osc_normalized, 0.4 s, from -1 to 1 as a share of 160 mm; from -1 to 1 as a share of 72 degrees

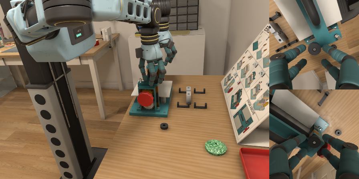R 413 -93 944, 0 0 -100, 60 -80 0, 34, tips 18 -25 131, 19 25 131, -19 24 131, -19 -25 131. L 428 96 945, 0 0 -100, -89 46 0, 34, tips 19 25 131, 19 -25 131, -19 -25 131, -19 24 131. Base. Camera 546 -757 1257, -26 85 -46, 96 24 -10

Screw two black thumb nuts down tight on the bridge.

[0.056, -0.063, 0.003, -0.002, 0.002, 0.694, 0.40, 0.000, 0.000, 0.000, 0.000, 0.000, 0.000, 0.000, 0.000, 0.000, 0.000, 0.000, 0.000, -0.054, -0.062, 0.004, 0.000, -0.001, 0.702, 0.39, 0.000, 0.000, 0.000, 0.000, 0.000, 0.000, 0.000, 0.000, 0.000, 0.000, 0.000, 0.000, 0.000, 0.000, 0.000]
